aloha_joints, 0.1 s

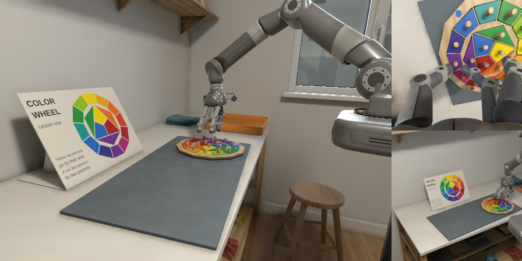R joints 22 48 17 82 -31 68 -112, 664 -112 87, -9 5 -100, -1 100 5, 18, tips 0 -21 177, 30 106 170, 0 20 179, -30 106 171. Torso joints 711. Camera 121 934 341, 52 -82 -23, -84 -54 4
[0.392, 0.830, 0.299, 1.431, -0.549, 1.183, -1.959, 0.12, 0.000, -0.021, 0.177, 0.030, 0.106, 0.170, 0.000, 0.020, 0.179, -0.030, 0.106, 0.171, 0.711]

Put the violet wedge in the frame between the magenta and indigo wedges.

[0.379, 0.735, 0.311, 1.478, -0.546, 1.225, -1.948, 0.37, 0.000, -0.043, 0.176, 0.030, 0.120, 0.160, 0.000, 0.042, 0.178, -0.030, 0.121, 0.160, 0.711]
